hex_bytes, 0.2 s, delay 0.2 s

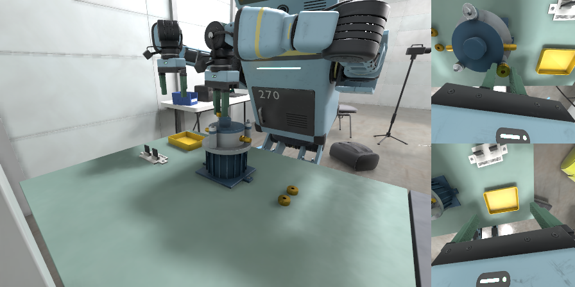R -164 89 780, 0 100 0, -76 0 65, 110. L 15 130 611, 0 100 0, -58 0 81, 28. Base. Camera 311, 0 36 93, 100 1 0

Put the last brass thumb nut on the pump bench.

8008008008008008000008027FD7F78018032B1CDF800800800
